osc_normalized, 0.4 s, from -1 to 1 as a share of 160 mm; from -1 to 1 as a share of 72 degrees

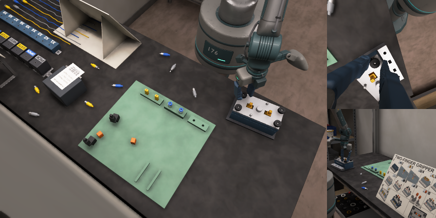R 386 212 92, -10 10 -99, -73 67 14, 30. Base. Camera 948 195 810, -41 -27 -87, -53 85 -1

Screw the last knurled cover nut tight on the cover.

[-0.021, -0.078, -0.013, -0.001, -0.007, 0.645, 0.34, 0.000, 0.000, 0.000]
